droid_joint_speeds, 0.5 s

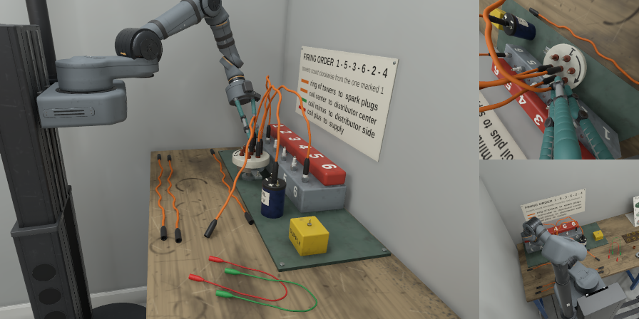R joints -21 -8 55 99 -62 58 162, 576 78 156, 11 -57 -81, -93 24 -29, 20. Torso joints 937. Base. Camera 174 -991 515, 29 88 -37, 95 -31 3

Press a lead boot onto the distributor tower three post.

[0.00, 0.00, 0.04, -0.02, 0.00, -0.01, 0.02, 0.92, 0.000, 0.000, 0.000, 0.000]
